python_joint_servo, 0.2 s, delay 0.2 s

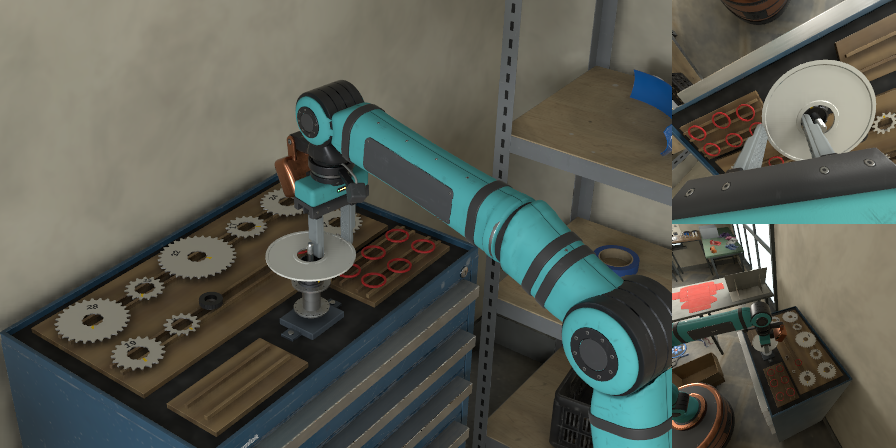R joints 34 8 76 0 95 1, 619 -379 132, 0 0 -100, 58 81 0, 48. Camera 216 1048 1073, 23 -82 -52, -96 -26 -1
arm.servo_j([0.597, 0.143, 1.333, 0.001, 1.662, 0.024])
arm.gripper.move(0.048)

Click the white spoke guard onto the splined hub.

arm.servo_j([0.595, 0.144, 1.332, 0.001, 1.664, 0.026])
arm.gripper.move(0.063)
